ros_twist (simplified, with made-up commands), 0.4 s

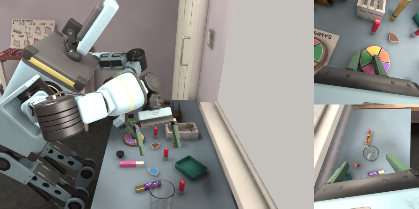R 506 -418 981, 24 -60 -76, -93 -36 0, 110. L 406 -59 807, 64 4 -77, 5 -100 -1, 37. Base. Camera 457 -1061 1450, 4 90 -44, 100 -3 4

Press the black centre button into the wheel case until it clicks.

right_twist: {linear: {x: 0.000, y: 0.000, z: 0.000}, angular: {x: 0.00, y: 0.00, z: 0.00}}
right_gripper: {position: 0.110}
left_twist: {linear: {x: 0.000, y: -0.004, z: 0.045}, angular: {x: 0.00, y: -0.02, z: -0.16}}
left_gripper: {position: 0.048}
cmd_vel: {linear: {x: 0.000, y: 0.000}, angular: {z: 0.000}}
